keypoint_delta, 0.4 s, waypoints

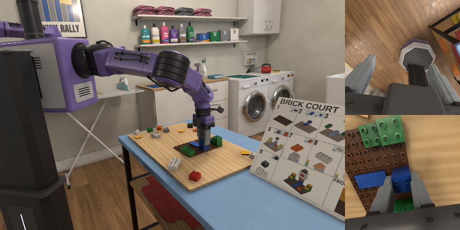R 117 384 918, 0 100 0, 53 0 -85, 31. L -668 56 1323, 0 100 0, 97 0 -24, 94. Camera 444, -2 27 96, 100 6 0

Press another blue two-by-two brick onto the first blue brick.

R500514500516500474484500526 L501500500
